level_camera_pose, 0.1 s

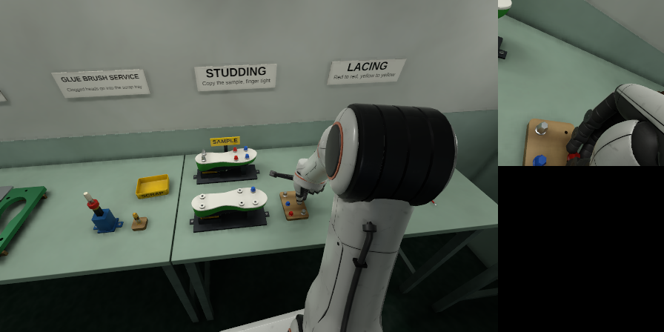R 208 711 604, 0 100 0, 38 0 92, 4, tips 21 53 177, 33 78 178, 9 79 178, -14 58 86, -30 57 78. Base. Camera 761, 0 67 75, 100 0 0
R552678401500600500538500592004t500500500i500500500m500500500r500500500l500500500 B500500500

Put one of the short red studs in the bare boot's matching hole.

R552673401500600500534500594000t500506499i500498500m500497498
